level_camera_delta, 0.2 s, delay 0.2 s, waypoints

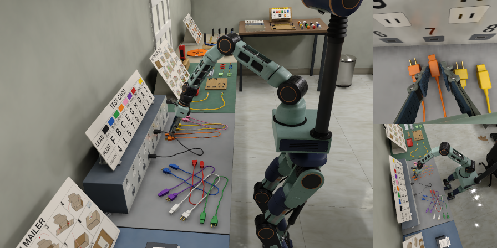R -145 942 1619, -42 91 -3, -9 -1 100, 29. Base. Camera 968, -3 48 87, 100 7 0

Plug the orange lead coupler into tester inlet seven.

R500499500500500500471 B500500500
